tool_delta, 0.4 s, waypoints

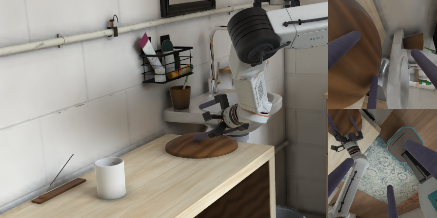R 355 188 1722, 0 100 0, 55 0 84, 116. L 114 484 1781, -56 37 74, -19 -93 32, 116. Camera 560, -2 23 97, 100 7 0

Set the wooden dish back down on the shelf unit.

R499501500500500500500 L520490504500500500501
